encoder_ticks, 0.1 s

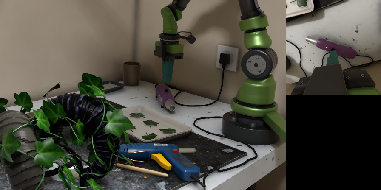R joints 31 15 -21 120 -7 54 -105, 222 -263 835, 0 0 -100, 57 -82 0, 0. Camera 410 1141 1194, -7 -96 -29, -100 6 5
2399,2221,1809,3414,1970,2661,850,0

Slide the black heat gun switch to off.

2408,2248,1817,3428,2001,2612,850,0
